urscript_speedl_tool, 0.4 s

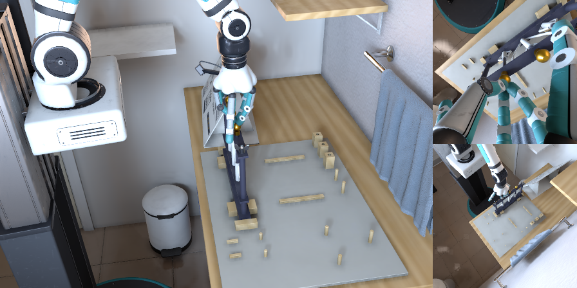R 18 605 1023, 0 100 1, 99 0 12, 0, tips 0 -5 145, 97 -31 141, 7 6 148, -6 6 149, -98 -32 141. Camera 1635, -3 55 83, 100 6 0

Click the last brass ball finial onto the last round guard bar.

speedl(in_tool([0.000, 0.000, 0.012, 0.00, 0.00, 0.00]), a=5)
rq_move(255)
set_thumb([0.000, -0.003, 0.001])
set_index([0.021, -0.008, -0.014])
set_middle([0.000, 0.000, 0.000])
set_ring([0.000, 0.000, 0.000])
set_little([-0.003, -0.001, -0.002])
